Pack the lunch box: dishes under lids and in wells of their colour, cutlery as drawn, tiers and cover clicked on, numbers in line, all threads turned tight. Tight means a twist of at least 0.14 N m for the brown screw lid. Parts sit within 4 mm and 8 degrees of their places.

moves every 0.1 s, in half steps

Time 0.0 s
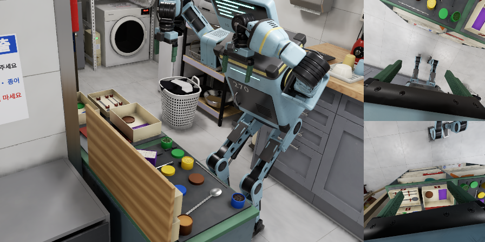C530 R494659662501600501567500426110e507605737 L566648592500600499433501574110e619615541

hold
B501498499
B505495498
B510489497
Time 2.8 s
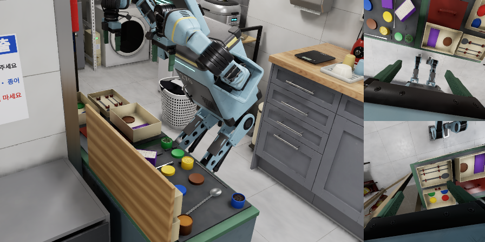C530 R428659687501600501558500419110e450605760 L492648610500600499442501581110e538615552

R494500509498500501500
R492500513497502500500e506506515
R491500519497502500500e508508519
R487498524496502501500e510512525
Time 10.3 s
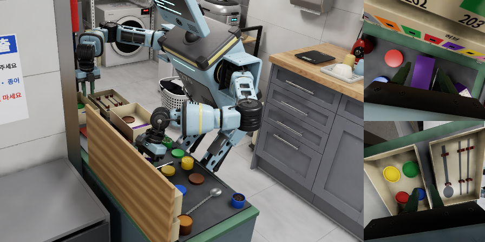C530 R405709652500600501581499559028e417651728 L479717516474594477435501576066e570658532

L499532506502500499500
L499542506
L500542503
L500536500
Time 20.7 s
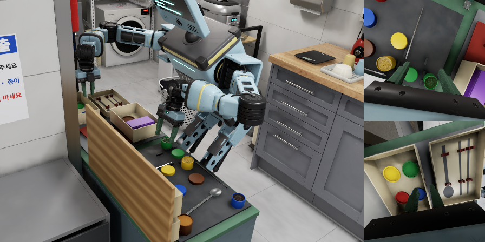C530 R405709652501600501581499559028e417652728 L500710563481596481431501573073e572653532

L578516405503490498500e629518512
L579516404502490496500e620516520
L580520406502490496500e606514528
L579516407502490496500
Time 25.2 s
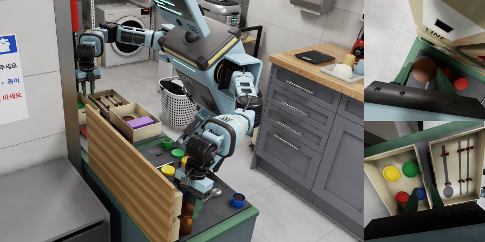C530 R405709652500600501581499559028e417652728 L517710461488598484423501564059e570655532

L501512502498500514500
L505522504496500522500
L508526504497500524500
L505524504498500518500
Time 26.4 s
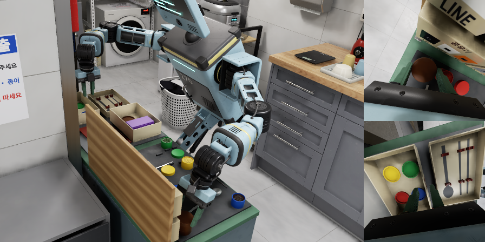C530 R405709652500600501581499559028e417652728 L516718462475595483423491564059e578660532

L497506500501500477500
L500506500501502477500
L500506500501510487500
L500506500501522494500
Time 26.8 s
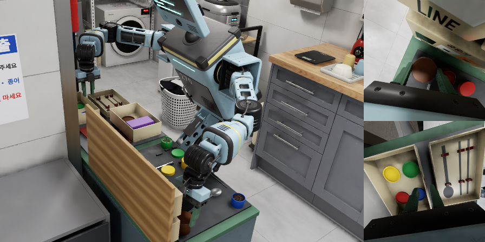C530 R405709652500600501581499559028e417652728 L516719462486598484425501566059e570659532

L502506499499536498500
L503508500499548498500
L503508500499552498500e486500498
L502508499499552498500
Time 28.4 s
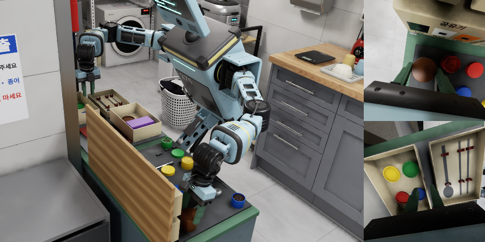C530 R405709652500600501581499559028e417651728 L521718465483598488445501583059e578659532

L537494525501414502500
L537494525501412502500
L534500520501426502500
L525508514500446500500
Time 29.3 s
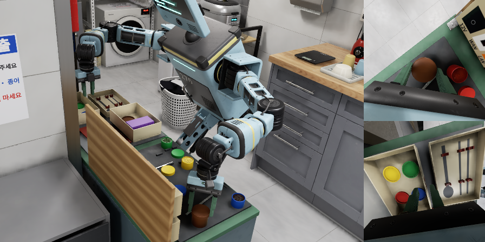C530 R405709652500600501581499559028e417651728 L530719471495598479403501524059e590657534

L500500500
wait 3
L500500500500500500513
hold
hold
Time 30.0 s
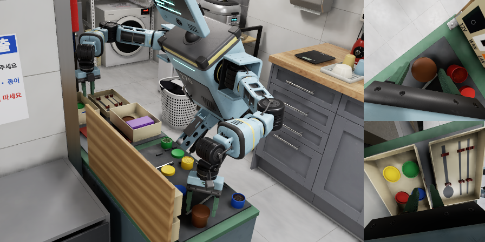C530 R405709652500600501581499559028e417651728 L530719471495598479403501524072e590657534

hold
L500500500503496500500
L500502500518478497500
L501504502532454497500
L500502503532428500500
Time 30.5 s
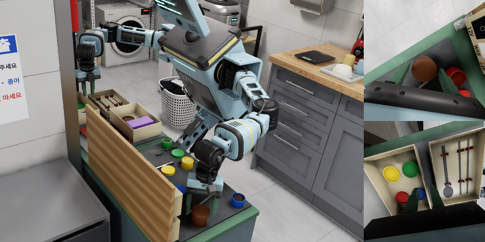C530 R405709652500600501581499559028e417651728 L530719471498599487401500513072e583658533

L501500502521406502500
L500500500510394503500
L500500500504388502500e493494500
L500500500500388500500
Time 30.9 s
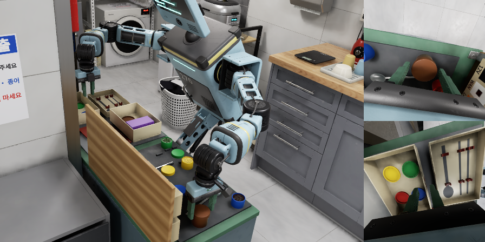C530 R405709652500600501581499559028e417651728 L530719471500600500422500438072e577658532

L500498500500388500500
L500500500500388500500
L502500499500390500500
L500502500500406500500e501496502
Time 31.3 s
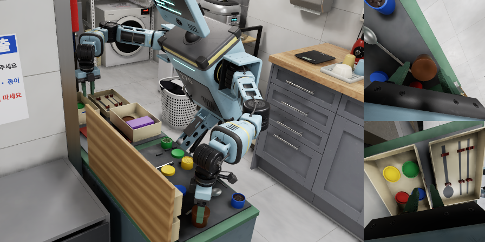C530 R405709652500600501581499559028e417651728 L530719471501600500492500400072e577658532

L500500500500426500500
L500500500500458500500
L500500500500484500500
hold
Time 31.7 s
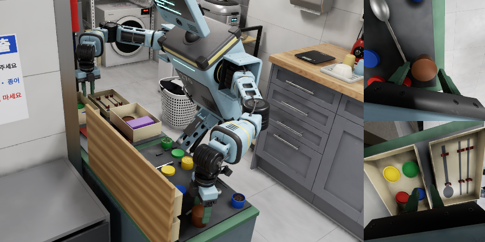C530 R405709652500600501581499559028e417651728 L530719471501600500527500404072e577658532

hold
L500500500500502500460
L500500500500500500460
L500500500500500500460
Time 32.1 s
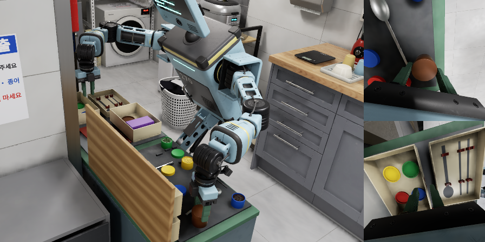C530 R405709652500600501581499559028e417651728 L530719471501600500528500404060e577658532

L500500500500500500490
L500500500500504500490
L500504500500524500490
L500510500500550500500
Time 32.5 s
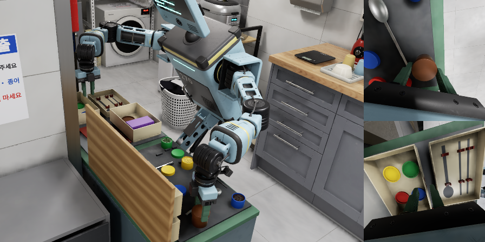C530 R405709652500600501581499559028e417651728 L530719471501600500525500403060e577658532

L500514500500582500500
L500518500500606500500e499506498
L500520500500616500500e499500498
L499520498499618498500
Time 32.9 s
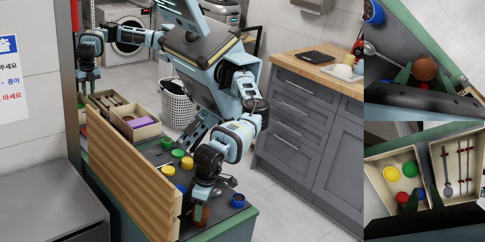C530 R405709652500600501581499559028e417651728 L530719471501600500453500412060e577658532

L499520498499620498500
L499520498500620500500
L499520498500618500500
L499520498499618498500
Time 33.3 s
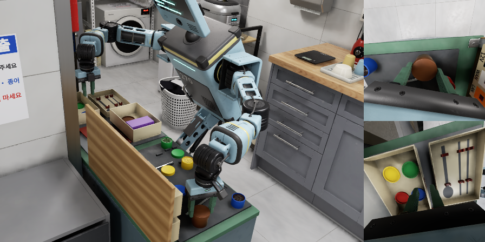C530 R405709652500600501581499559028e417651728 L530720471501600500402501479060e577659532

L499520498499620498500e500502500
L499520498500620500500
L499520498500620500500
L499520498499620498500
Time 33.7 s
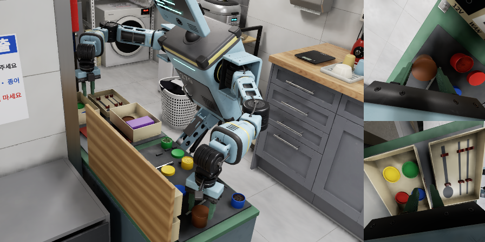C530 R405709652500600501581499559028e417651728 L530720471500600500421500561060e577659532

L499520498499618498500e500502500
L497520500499618498500
L497520500499620498500
L497520500499620498500
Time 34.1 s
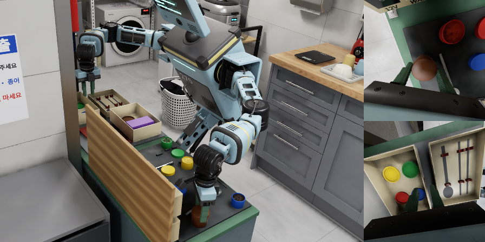C530 R405709652500600501581499559028e417651728 L530720471500600500495500600060e577659532

L500520500499620498500
L500520500499620498500e503502500
L500520500499618498500e503500500
L500520500499618498500e503504500
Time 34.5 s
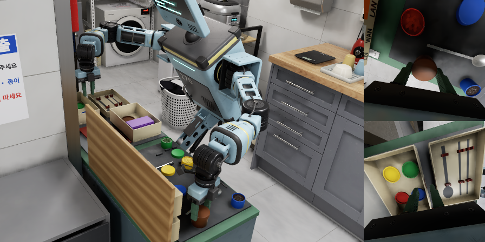C530 R405709652500600501581499559028e417652728 L530720471501600500573499569060e576659532

L500520500500620500500e504506502
L500520500500620500500e503506500
L500520500500620500500e503506500
L500520500500612500500
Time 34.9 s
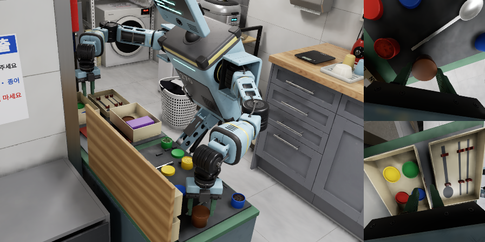C530 R405709652500600501581499559028e417651728 L530720471501600500599499489060e576659532

L500520500500570500500
L501520502500528500500
hold
hold
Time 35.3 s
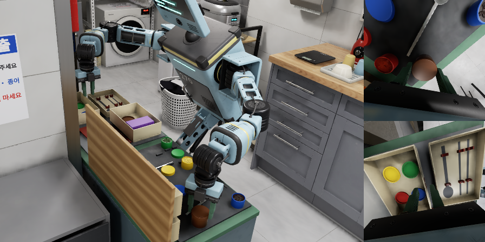C530 R405709652500600501581499559028e417651728 L530720471501600499591499459060e577659532

L500506500
L500494500500492500500
L500492500500454500500
L498492501500412500500
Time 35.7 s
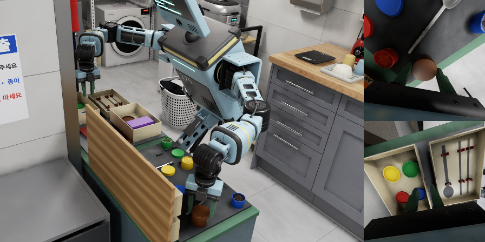C530 R405709651500600501581499559028e417651728 L530719471501600499596499472060e578659532

L498496501500390500500e494494499
L498498501500386500500
L500498500501386502500
L500500500500388500500
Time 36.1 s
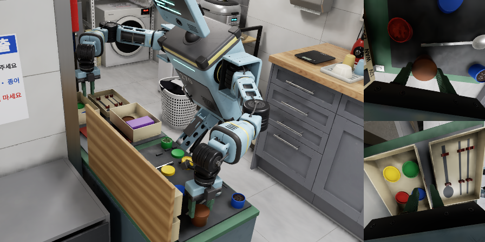C530 R405709652500600501581499559028e417651728 L530719471501600500580499560060e577659532

L500500500500386500500
L500500500500386500500e498496501
L502500499500386500500
L499498498500388500500
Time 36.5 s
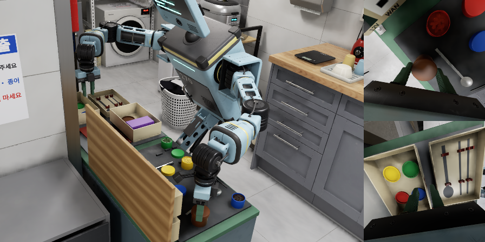C530 R405709652500600501581499559028e417651728 L530719471502600500510500600060e576658532

L500500500500388500500
L500500500500390503500e500496497
L500504500500408503500
L500508500500434500500
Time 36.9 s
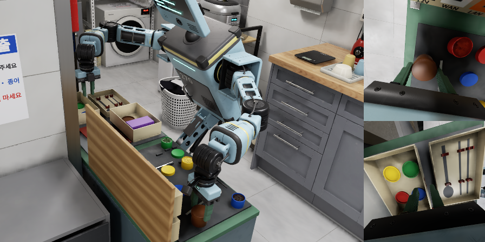C530 R405708652500600501581499559028e417651728 L530719471501600500446500584060e576658532

L500508500502464499500
L500502500
hold
hold
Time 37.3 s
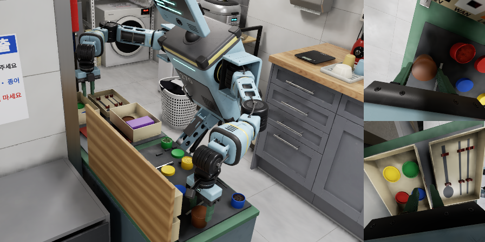C530 R405709652500600501581499559028e417651728 L530720471501600501433500575060e576659532

L500506500500524500500
L500510500500552500500
L500514500500582500500
L500518500500604500500e504504502
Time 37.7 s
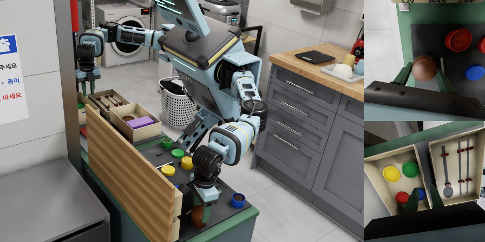C530 R405709652500600501581499559028e417651728 L530720471501600501462500593060e575659532

L500520500499616498500e503500500
L500520500499618498500
L500520500499618498500
L501520502499612498500
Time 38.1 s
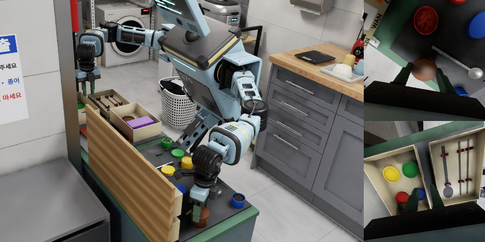C530 R405709652500600501581499559028e417651728 L530720471501600499553500585060e576659532

L501520502499580498500
L500520500500550500500
L500520500502546499500
L503520500500552500500e503502498
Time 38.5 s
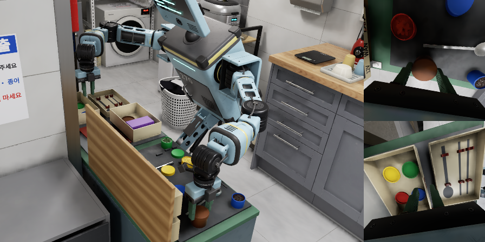C530 R405709652500600501581499559028e417651728 L530720471502600499580499560060e576660532

L503520500500546500500e508500501
L503520500500532500500
L503520498499524498500
L505520497500522500500
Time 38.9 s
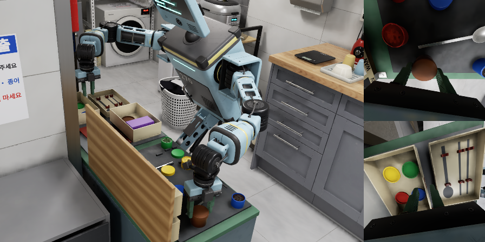C530 R405709652500600501581499559028e417652728 L530720471501600499593499537060e576659532

L500504497500494500500
L500504497500486500500
hold
hold
hold
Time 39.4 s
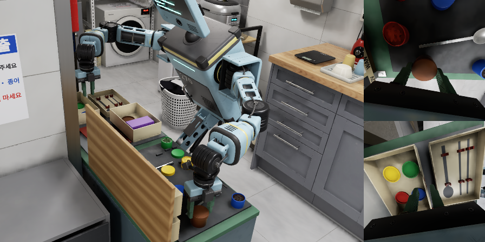C530 R405709652500600501581499559028e417651728 L530720471501600499591499541060e576659532

L495494511
L489484525
L476472552
L461468577
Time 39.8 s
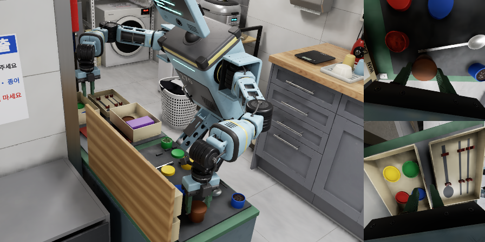C530 R405709651500600501581499559028e417651728 L527718477501600499591499541060e581658532

L452472595500502500500
L449476608503502500500e525488504
L445480613503502500500e511484502
L445480613
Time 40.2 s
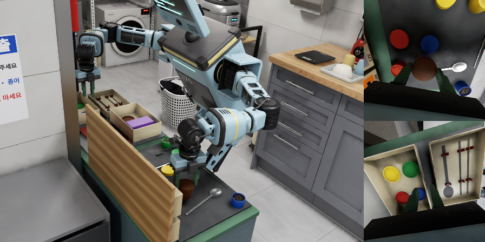C530 R405709652501600501581499559028e417652728 L517712499501600499592500540060e586656533

L445482613
L445482613
L445482613502502499500
L444482611
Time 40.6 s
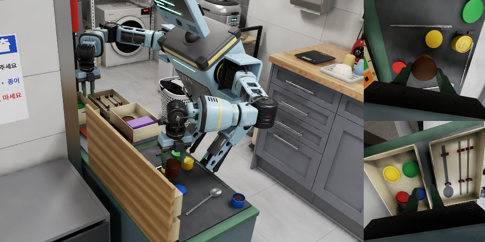C530 R405709652500600501581499559028e417652728 L505708523501600499592499539060e582655533

L445482613e446486497
L445482613e440482499
L446480610501502502500e432484502
L446482610e429486504
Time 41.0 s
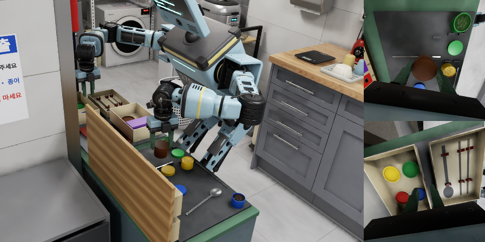C530 R405709652500600501581499559028e417652728 L494705546501600499592499538060e569652532

L447482612
L447482612502502499500
L446482610
L446484610e402480528
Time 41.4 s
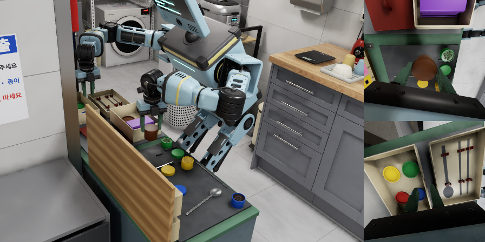C530 R405709652500600501581499559028e417651728 L483701570501600499593499537060e551649535

L447488612e402478535
L447490612500502500500e403484542
L444494611e404490551
L445500613e404494558
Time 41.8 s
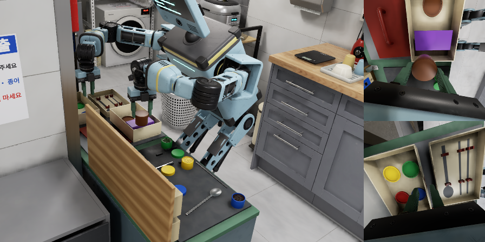C530 R405709652500600501581499559028e417652728 L471699594501600499593499536060e530646545

L445500613e410496567
L446500610501502502500e415496573
L449500605e421496578
L454500597e431498576
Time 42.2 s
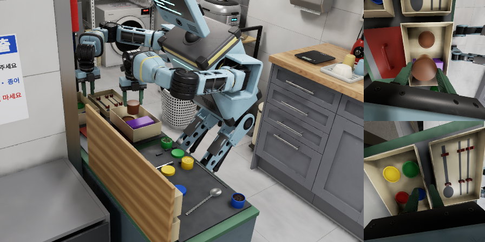C530 R405709652500600501581499559028e417652728 L460699618501600499593499536060e511645561

L465500574e451498562
L478500548
L489500523
hold
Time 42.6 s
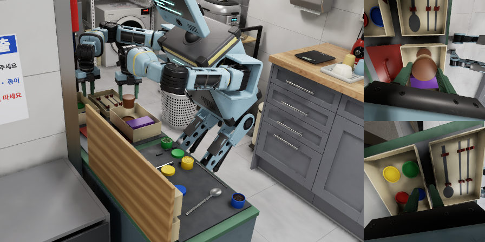C530 R405709652500600501581499559028e417652728 L455699630501600500593499536060e504645570

hold
hold
hold
L500512497
L501530494
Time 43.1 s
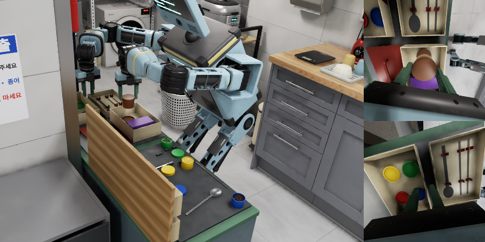C530 R405709652500600501581499559028e417652728 L454700630501600500593500536060e504645570

L502554496
L500570497
L500570500
L500554500e495526503
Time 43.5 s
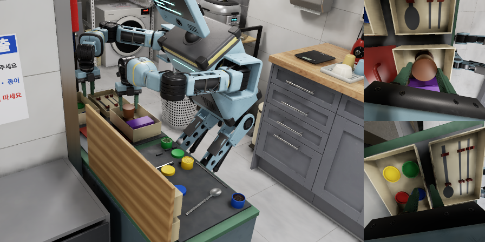C530 R405709652500600501581499559028e417652728 L455713629501600500593499536060e503653569

L500532500e498512501
L500516500e500504500
L500506500
hold
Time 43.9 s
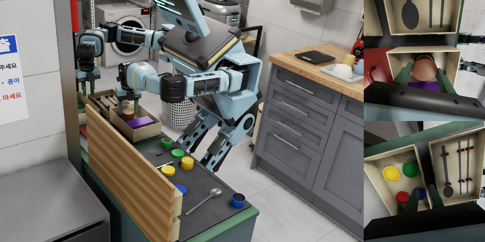C530 R405708652500600501581499559028e417651728 L455718629500600500593500536060e503654569

hold
L500500500
hold
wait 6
L500500500500500500510
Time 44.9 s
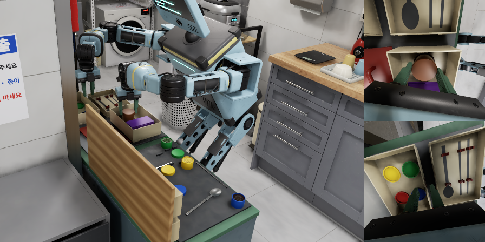C530 R405709652500600501581499559028e417651728 L455718629501600500593500536061e503654569

L500500500500500500506
hold
hold
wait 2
R502514499 L500482500
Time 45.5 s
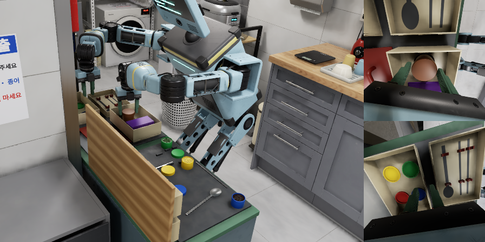C530 R405709652500600501581499559028e417651728 L455718629501600500593499536066e503654569

R503530498 L500462497500502500500
R504546499500498500500 L506440491500508500500
R504552499 L516430481500514500500
R502540499 L532444455500530500500
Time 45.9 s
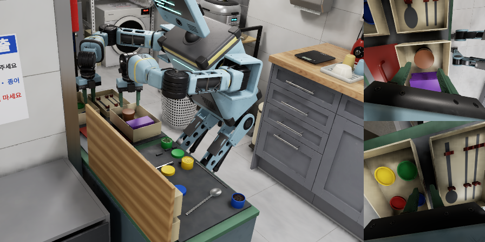C530 R406718651501600501580499559028e416655727 L457705626500600500596500528066e505649567

R502524499 L551470430500546500500e557482435
L564490410500558500500e573492423
L571502403500564500500
L574508401499568498500
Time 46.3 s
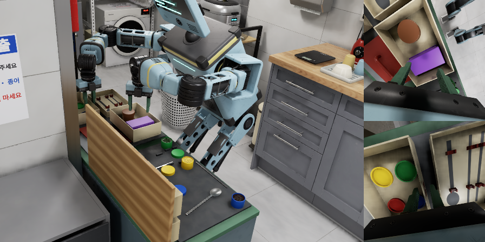C530 R406720651501600501581499559028e416657727 L470703607500600500599500485066e520648551

R500500500 L573508399499568498500
L573506399500568500500e609508439
L571506400500566500500
L569508404500564500500
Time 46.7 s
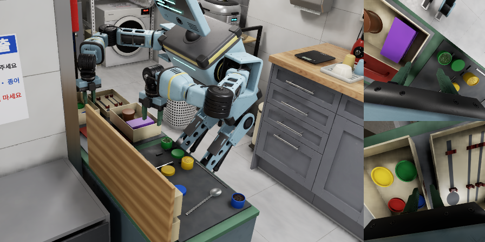C530 R406720651500600501581499559028e417656727 L484704588500600500583500445066e543650538

L565510412499560498500
L548504434499546498500
L531502458500530500500
L515500480500516500500
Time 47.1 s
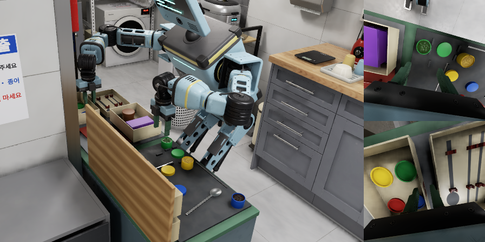C530 R406720651501600501581499559028e417656727 L495705572500600500559500419066e561653533

hold
hold
hold
R500500500500500500472
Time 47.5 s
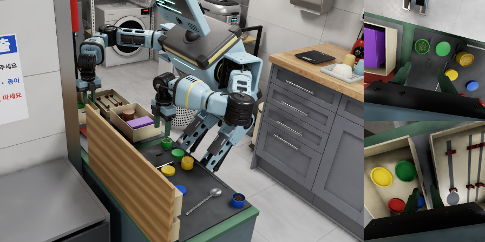C530 R406720651501600501581499559028e417656727 L495705572500600500558500418066e562653533

hold
hold
hold
R500498500
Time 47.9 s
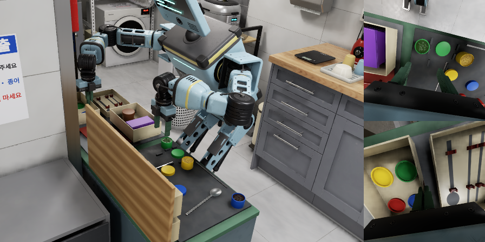C530 R406720651500600501581499559002e417656727 L495705572500600500558500418066e562653533

R504482499
R510460497
R526430491 L500500500
R546410485
